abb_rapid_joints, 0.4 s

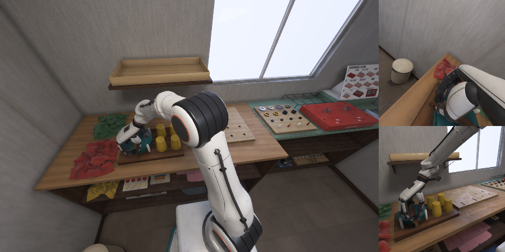R joints -31 26 98 -117 -59 101, 494 414 957, -1 1 -100, -12 99 1, 20, tips 17 44 176, 36 83 178, 9 87 178, -14 61 80, -31 59 72. Torso joints 521. Base. Head -8 45. Camera 22 147 1590, 70 -10 -70, -14 -99 0
MoveAbsJ [-30.6,25.6,98.1,-117.4,-59.0,100.8], vmax, fine, tool0;
g_MoveTo 19.7;
Set_thumb [16.6,44.1,175.8];
Set_index [35.5,83.0,178.3];
Set_middle [9.0,87.1,177.6];
Set_ring [-14.1,61.1,79.5];
Set_little [-30.9,59.3,72.2];
Set_torso [520.7];
Set_base [0.0,0.0,0.0];
Set_head [-8.1,44.7];

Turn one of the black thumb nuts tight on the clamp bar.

MoveAbsJ [-31.3,23.6,101.1,-118.4,-53.3,102.4], vmax, fine, tool0;
g_MoveTo 5.0;
Set_thumb [31.9,80.9,162.0];
Set_index [29.6,62.9,170.3];
Set_middle [8.0,69.5,169.5];
Set_ring [-14.8,60.8,79.4];
Set_little [-30.1,59.0,73.0];
